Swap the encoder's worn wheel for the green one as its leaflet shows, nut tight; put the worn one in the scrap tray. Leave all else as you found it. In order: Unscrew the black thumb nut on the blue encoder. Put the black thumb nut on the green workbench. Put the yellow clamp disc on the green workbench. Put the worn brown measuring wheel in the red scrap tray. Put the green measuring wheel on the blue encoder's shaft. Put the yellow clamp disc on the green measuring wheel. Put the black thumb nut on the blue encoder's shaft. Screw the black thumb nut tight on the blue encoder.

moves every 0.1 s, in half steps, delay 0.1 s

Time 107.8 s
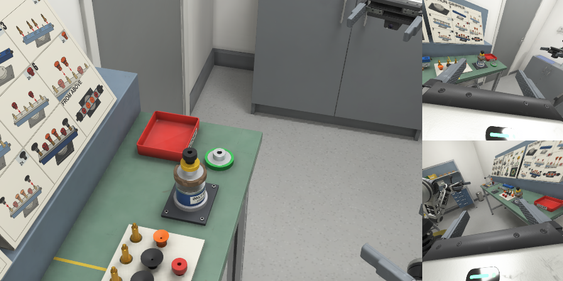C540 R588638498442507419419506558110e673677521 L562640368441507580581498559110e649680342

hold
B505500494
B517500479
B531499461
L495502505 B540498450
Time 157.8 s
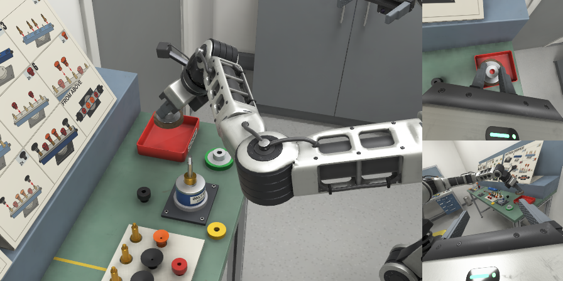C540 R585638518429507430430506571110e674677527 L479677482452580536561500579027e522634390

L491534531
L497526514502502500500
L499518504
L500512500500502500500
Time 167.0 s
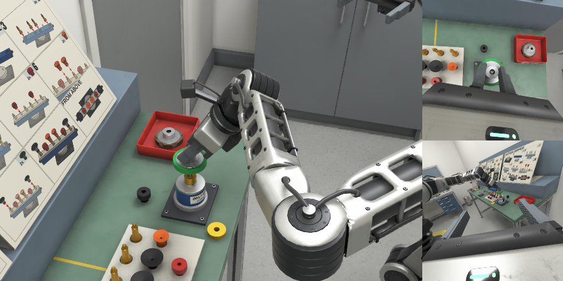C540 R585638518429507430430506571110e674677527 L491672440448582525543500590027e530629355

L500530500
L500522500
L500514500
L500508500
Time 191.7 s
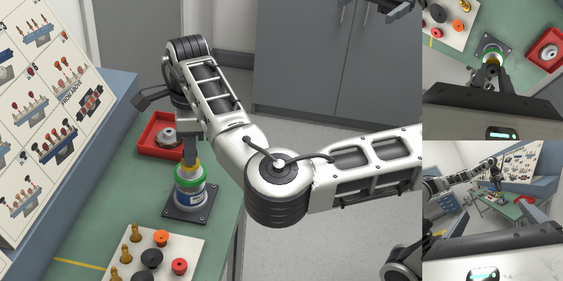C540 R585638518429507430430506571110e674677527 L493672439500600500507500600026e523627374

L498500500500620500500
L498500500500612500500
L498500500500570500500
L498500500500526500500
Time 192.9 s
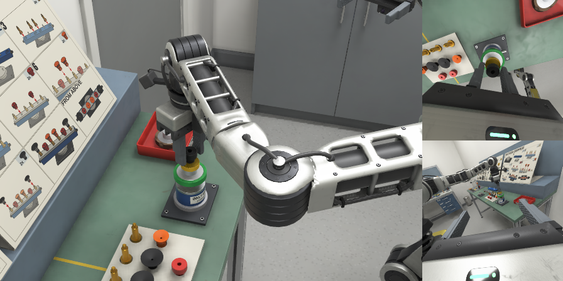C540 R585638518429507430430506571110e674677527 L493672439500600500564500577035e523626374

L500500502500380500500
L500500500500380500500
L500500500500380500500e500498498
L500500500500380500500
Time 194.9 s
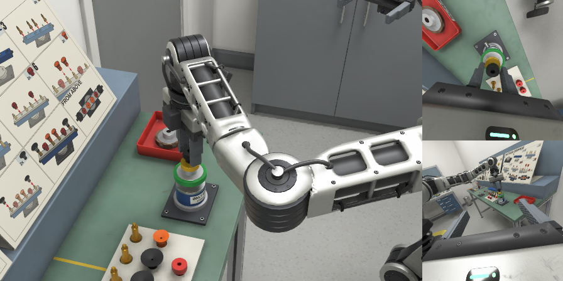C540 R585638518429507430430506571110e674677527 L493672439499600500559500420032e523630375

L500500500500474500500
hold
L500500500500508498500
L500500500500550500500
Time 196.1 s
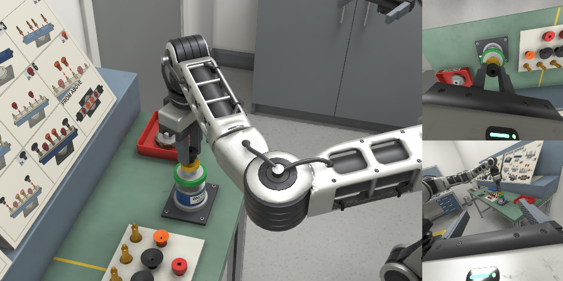C540 R585638518429507430430506571110e674677527 L493672439500600500432500427026e523629375

L500500498500620500500e498490500
L500500498500620502500
L500500498500620502500
L499500498500620502500
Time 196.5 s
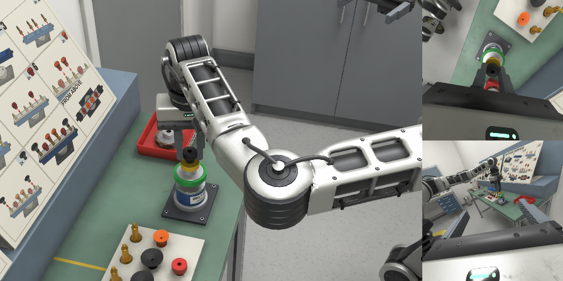C540 R585638518429507430430506571110e674677527 L493673439500600500400500507026e523628374

L499500498500620502500
L499500498500620502500
L498500500500620502500e501492496
L498500500500620502500
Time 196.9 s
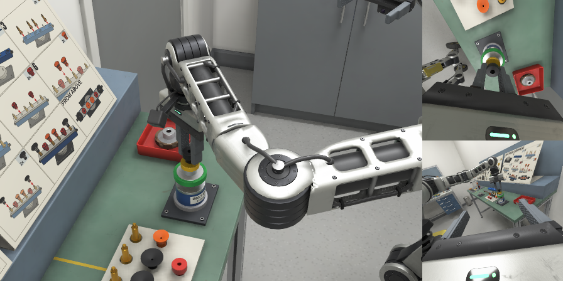C540 R585638518429507430430506571110e674677527 L493673439501600500443501582026e523628374

L498500500502620500500
L498500500502620500500
L498500500501620502500
L498500500502620500500e498492500
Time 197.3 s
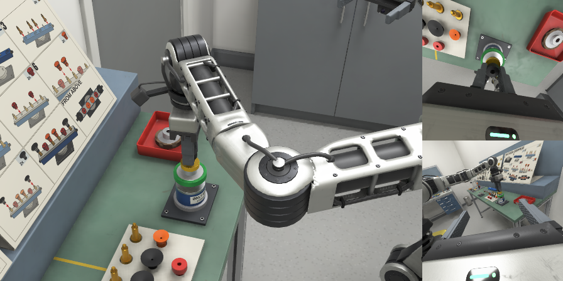C540 R585638518429507430430506571110e674677527 L493673439501600500529500596026e523627374

L498500500502612500500
L498500501502572500500
hold
hold
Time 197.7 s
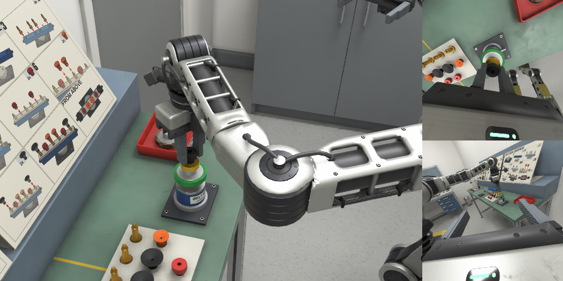C540 R585638518429507430430506571110e673677527 L493673439500600499581500559026e523626374

L498500501500500500500
hold
L498500501502500500514
L498500501502498500509
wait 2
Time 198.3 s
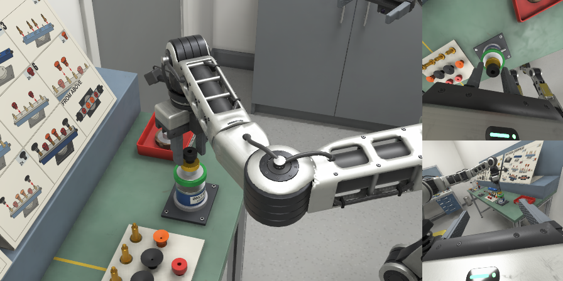C540 R585638518429507430430506571110e673677527 L493673439500600500581500558035e523626374

L502502500500492500500
L502502500500450500500
L500500500500406500500
L500500500500386500500
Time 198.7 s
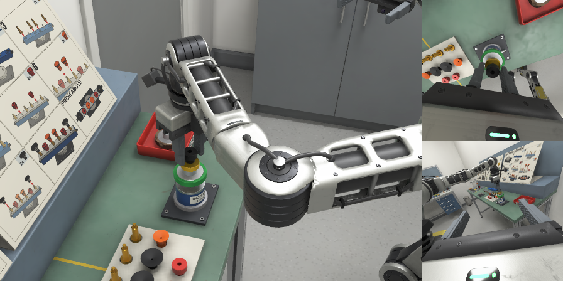C540 R585638518429507430430506571110e673677527 L493673439500600500571500570035e523627374

L500500500500380500500e500498500
L500500500500380498500
L500498500500380500500
L500500500500380500500
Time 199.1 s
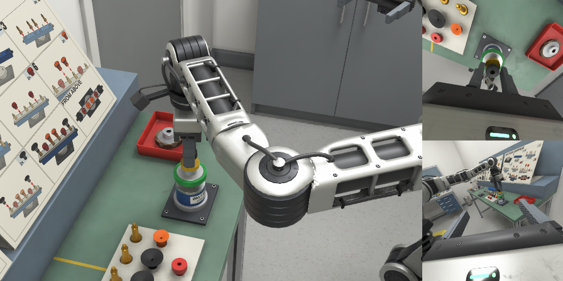C540 R585638518429507430430506571110e674677527 L493673439500600500492500600035e523627374

L500500500500380500500
L500500500500380498500e500498500
L500500500500380500500
L500500500500380500500
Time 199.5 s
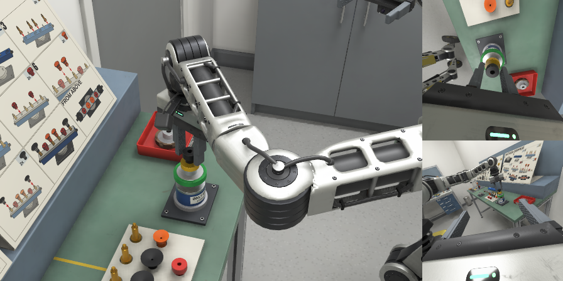C540 R585638518429507430430506571110e674677527 L493673439500600500417500556035e523628374

L500502500500380500500
L500500500500380500500
L500500500500380498500e500500500
L500500500500380498500
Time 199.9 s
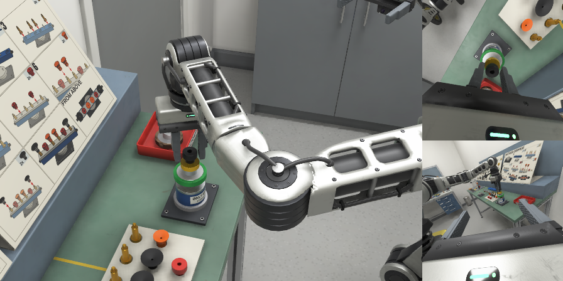C540 R585638518429507430430506571110e674677527 L493673439500600500405500470035e523629374

L500498500500380500500
L500500500500380500500
L500500500500380500500
L500502500500380500500e500502502
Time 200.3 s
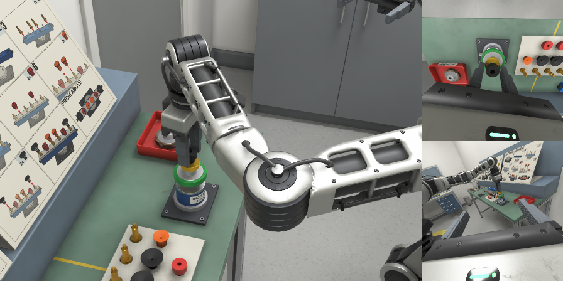C540 R585638518429507430430506571110e674677527 L493673439500600500464500407035e523630375

L500500500500380500500
L500498500500380500500
L500500500500388500465
L500500500500430500500
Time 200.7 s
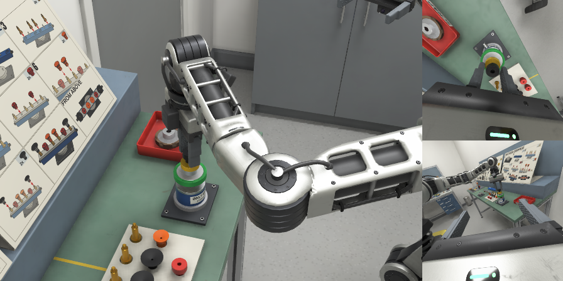C540 R585638518429507430430506571110e674677527 L493673439500600500550500414035e523631375

L500500500502474500500
hold
L500500500500508500500
L500500500500550500500
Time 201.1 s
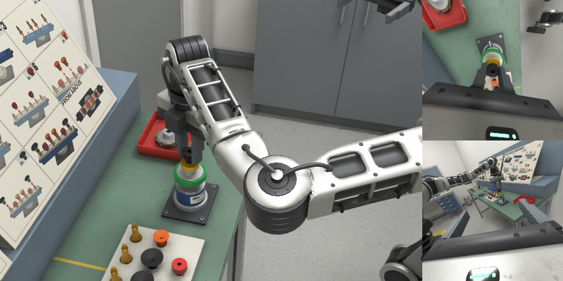C540 R585638518429507430430506571110e674677527 L493673439500600500575500434026e523632375

L500500500500594500500e499488498
L500500500500616500500
L500500500500620500500
L500500500500620500500
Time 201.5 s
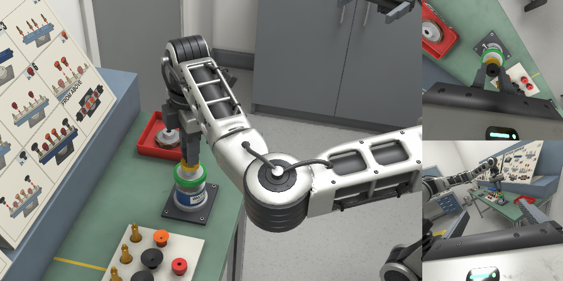C540 R585638518429507430430506571110e674677527 L493673439500600500526500403026e523630375

L500500500500620500500
L500500500500620500500
L500500500500620500500e499488498
L500500500500620500500
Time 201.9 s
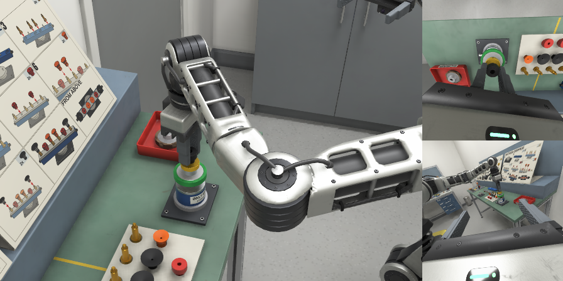C540 R585638518429507430430506571110e674677527 L493673439500600500441500419026e523630375

L500500498500620500500
L500500498500620500500
L500500498500620500500
L500500500500620500500
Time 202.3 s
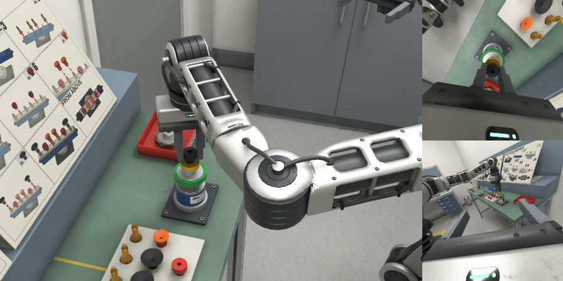C540 R585638518429507430430506571110e674677527 L493673439500600500400500496026e523628374

L498500500500620500500e501492496
L498500500500620500500
L498500500500620500500
L498500500500620500500
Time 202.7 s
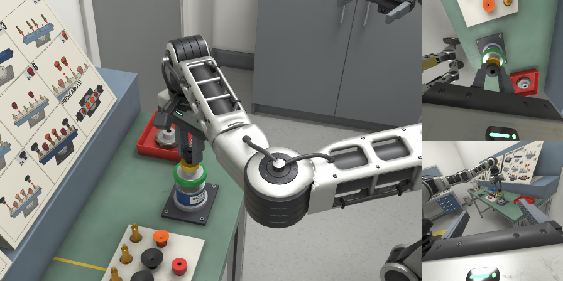C540 R585638518429507430430506571110e674677527 L493673439500600500434500575026e523627374

L498500500500620500500
L498502500500620500500
L498502500500622500500e501494496
L498502500500622500500
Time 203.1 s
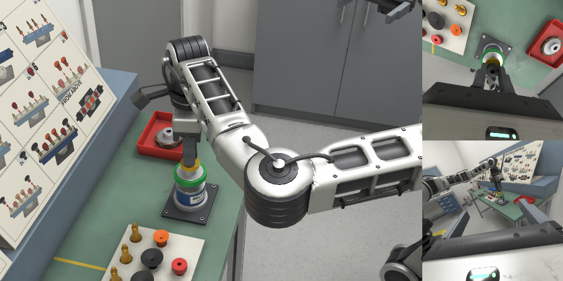C540 R585638518429507430430506571110e674677527 L493673439500600500518500598026e523627374

L498502500500612500500
L498500500500570500500
hold
L498500501500504500500
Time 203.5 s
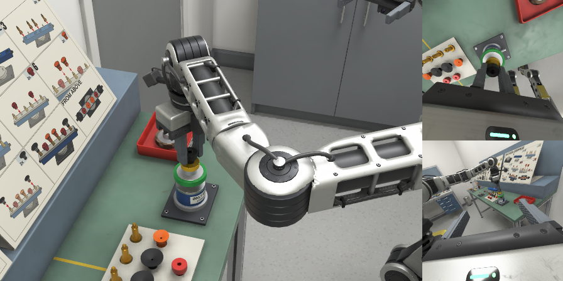C540 R585638518429507430430506571110e674677526 L493673439500600500580500560026e523627374

hold
hold
L498500501500498500515
L498500501500498500509
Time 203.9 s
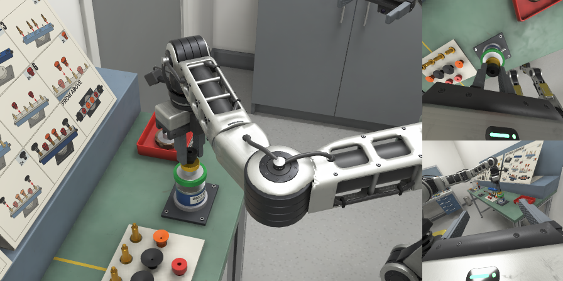C540 R585638518429507430430506571110e674677526 L493673439500600500582500558026e523627374

hold
L502500500500500500500
L502500500500492500500
L500502500500450500500
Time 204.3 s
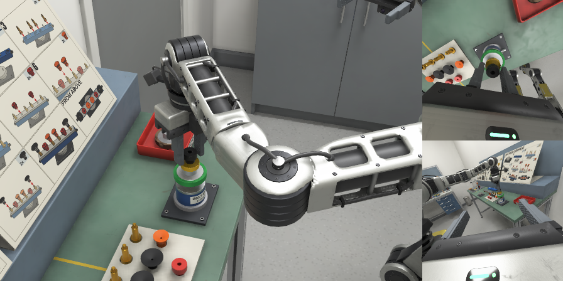C540 R585638518429507430430506571110e674677527 L493673439500600500581500558035e523627374

L500502500500406500500e501498496
L500500498500386500500
L500498500500382500500
L500500500500380500500
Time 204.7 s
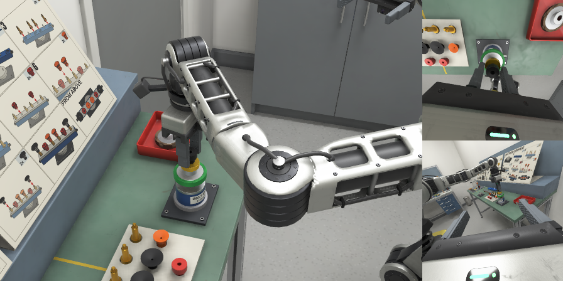C540 R585638518429507430430506571110e674677527 L493673439500600500536500593035e523627374

L500500500500380500500
L500500500500382500500e500500500
L500500500500382500500
L500500500500380500500
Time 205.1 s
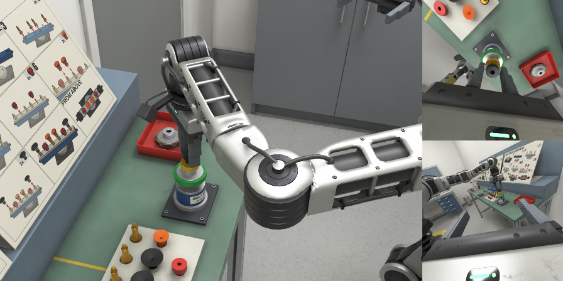C540 R585638518429507430430506571110e674677527 L493673439500600500451500587035e523628374

L500500500500380500500
L500500500500382500500e500500500
L500500500500382500500
L500500500500380500500
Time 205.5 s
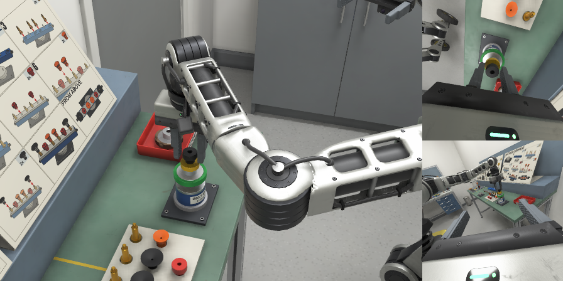C540 R585638518429507430430506571110e674677527 L493673439500600500401500516035e523628374

L500500500500380498500
L500500500500382500500
L500500500500382500500e500500498
L502502500500382500500
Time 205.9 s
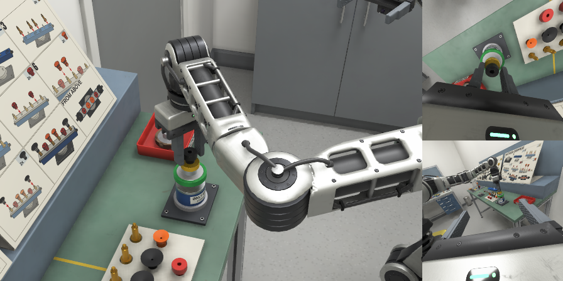C540 R585638518429507430430506571110e674677527 L493673439500600500425500434035e523630375

L500500500500380500500
L500500500500380500500
L500500500500382500500e500500500
L500500500502382500500
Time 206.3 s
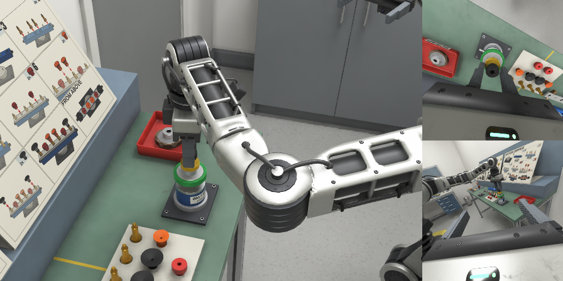C540 R585638518429507430430506571110e674677527 L493673439500600500505500400035e523631375

L500498500502380500500
L500500500500380500500
L500500502500382500500
L500500500500382500500
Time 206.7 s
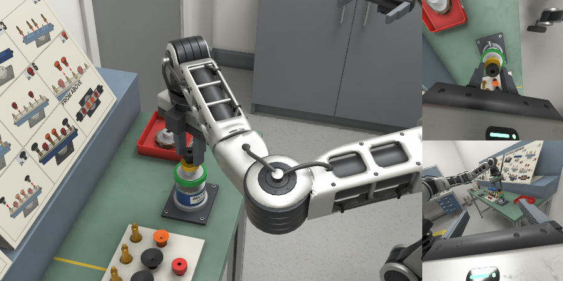C540 R585638518429507430430506571110e674677527 L493673439500600500581500441035e523631375

L500500498500388500465e500500500
L500500500500430500500
L500500500500474500500
hold
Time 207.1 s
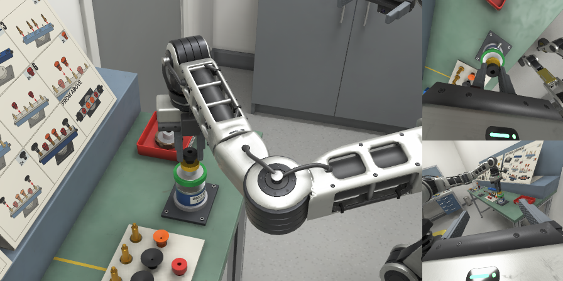C540 R585638518429507430430506571110e674677527 L493673439500600500599500510026e523632375

hold
hold
L500500500500550500500
L500500500500598500500
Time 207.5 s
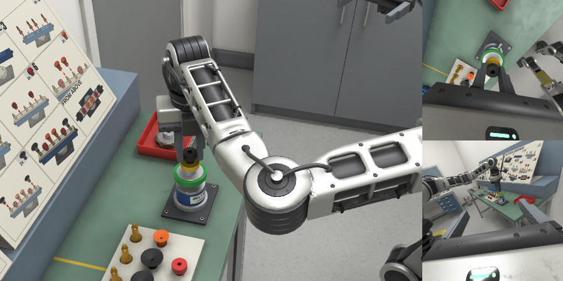C540 R585638518429507430430506571110e674677527 L493673439500600500600500508026e523632375

L500500500500614500500
L500500500500616500500
L500500500500616500500e499490498
L500500500500616500500
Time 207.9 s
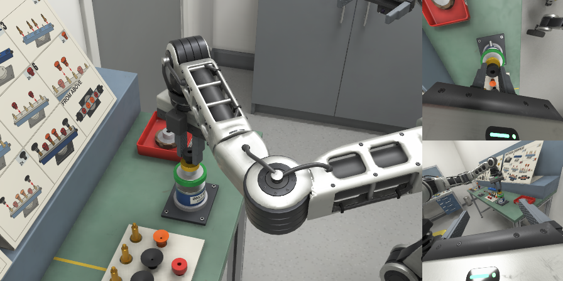C540 R585638518429507430430506571110e674677527 L493673439500600500572500430026e523632375

L500500500500616500500
L500500500500616500500
L500500500500616500500
L500502500500616500500e500494498
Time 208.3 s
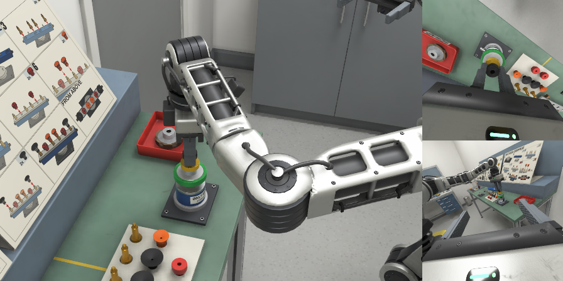C540 R585638518429507430430506571110e674677527 L493673439500600500494500400026e523630375

L500502500500618500500
L500502500500618500500
L500502500500616500500
L500502500500616500500e499490498
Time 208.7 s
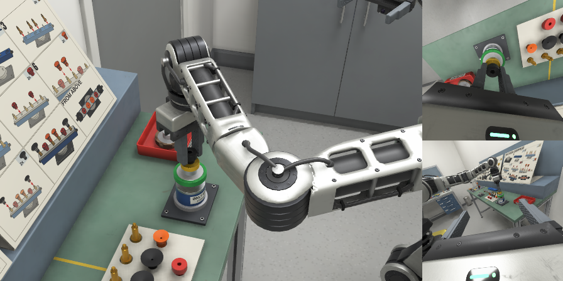C540 R585638518429507430430506571110e674677526 L493673439500600500419500441026e523629375

L500502500500616500500
L500502500500616500500
L500502500500616500500
L500502500500616500500
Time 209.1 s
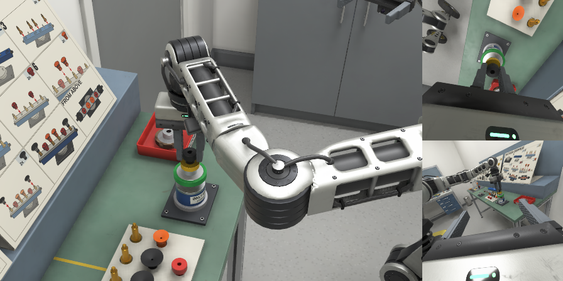C540 R585638518429507430430506571110e674677527 L493673439500600500403500523026e523628374

L498502500500616500500
L498502500500616500500
L498502500502616500500e501494494
L498502500502616500500
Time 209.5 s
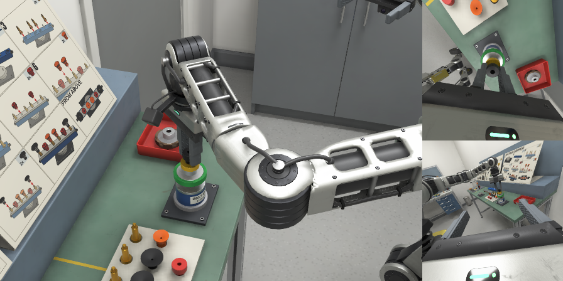C540 R585638518429507430430506571110e674677527 L493673439501600500454500589026e523628375

L498502500500616500500
L498502500500616500500
L498502500502618500500e499490498
L498502500500612500500
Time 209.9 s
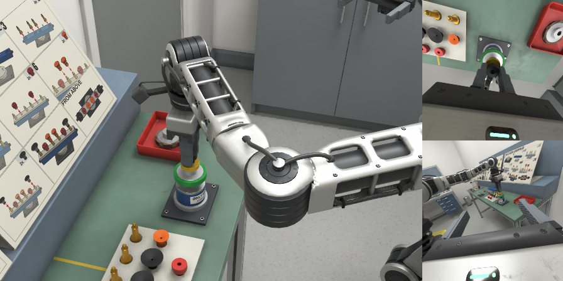C540 R585638518429507430430506571110e674677526 L493673439500600500538500593026e523627374

L500502500500582500500
L500500498500548500500
L500500500500522500500
hold
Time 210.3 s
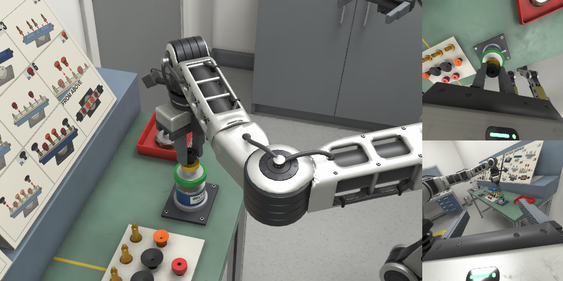C540 R585638518429507430430506571110e674677527 L493673439500600500578500563026e523626374

L500500500500504500500
hold
L500500500500504500534
hold
hold
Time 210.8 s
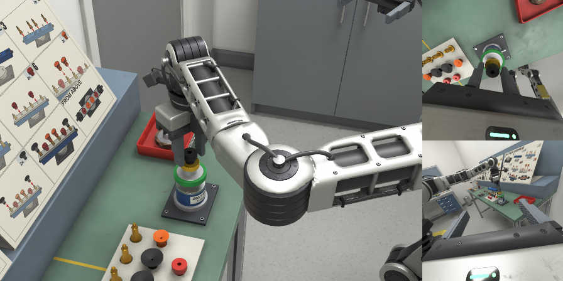C540 R585638518429507430430506571110e674677527 L493673439500600500579500561053e523626374

hold
L500498500
L500484500
L500464500500496500500
L502440499500482500500
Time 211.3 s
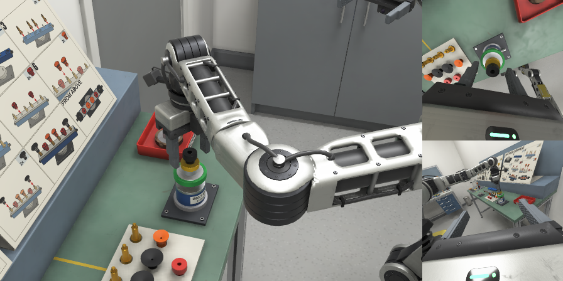C540 R585638518429507430430506571110e674677527 L493672439500600500580500561060e523626374

L509426496500464500540
L528434486500446500540
L547452476500432500538
L563468470500426500500
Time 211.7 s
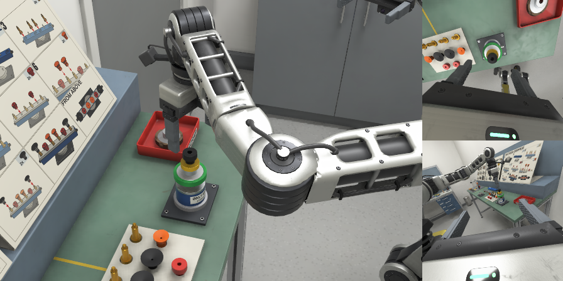C540 R585638518429507430430506571110e674677527 L496658438500600500562500578100e523621373

L570478467500426500500
L560486471500438498500e511490464
L544490480500456498500
L523496489499476498500
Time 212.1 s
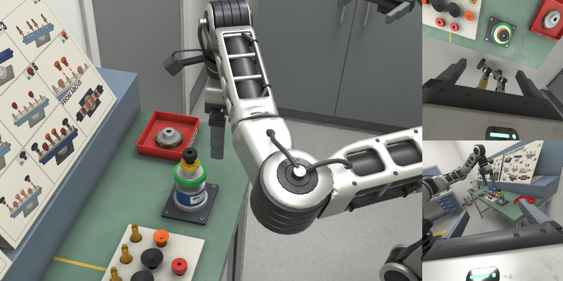C540 R585638518429507430430506571110e674677527 L509653431499600500515500599110e525620364

hold
hold
L500500500
hold
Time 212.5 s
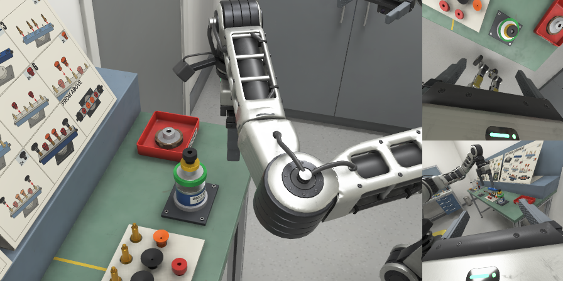C540 R585638518429507430430506571110e674677527 L512652430500600500504500600110e526619363

hold
hold
hold
hold
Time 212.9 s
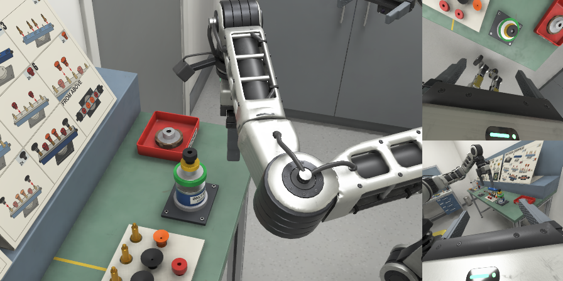C540 R585638518429507430430506571110e674677527 L512652430501600500504500600110e526619363

hold
hold
hold
hold
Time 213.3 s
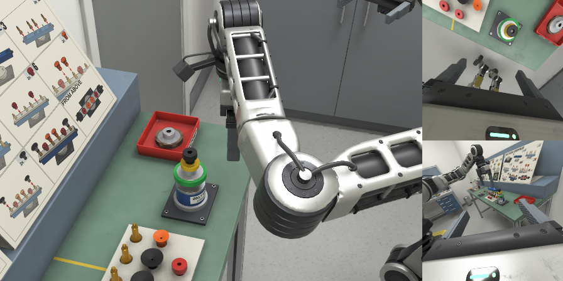C540 R585638518429507430430506571110e674677527 L512652430501600500504500600110e526619363

done
